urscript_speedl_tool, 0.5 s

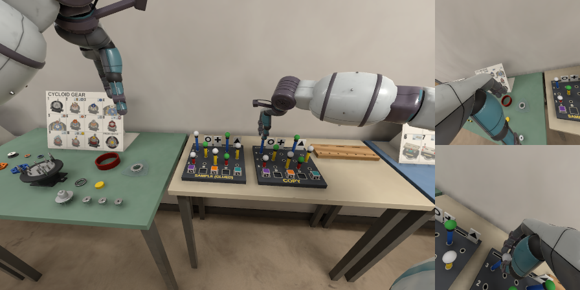R 216 397 680, -1 100 0, 7 0 100, 16, tips 21 38 153, 34 74 155, 9 75 154. L -249 143 419, 0 100 0, 50 0 -86, 119, tips 22 14 152, 30 -130 154, 6 -130 154. Base. Camera 1351, 0 56 83, 100 0 0

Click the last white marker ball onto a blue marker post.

speedl(in_tool([-0.001, 0.000, 0.005, 0.00, 0.00, 0.00]), a=5) # right
rq_move(253) # right
set_thumb([0.000, 0.000, 0.000]) # right
set_index([0.000, 0.000, 0.000]) # right
set_middle([0.000, 0.000, 0.000]) # right
speedl(in_tool([0.000, 0.000, 0.000, 0.00, 0.00, 0.00]), a=5) # left
rq_move(0) # left
set_thumb([0.000, 0.000, 0.000]) # left
set_index([0.000, 0.000, 0.000]) # left
set_middle([0.000, 0.000, 0.000]) # left
set_base([0.000, 0.000, 0.000])
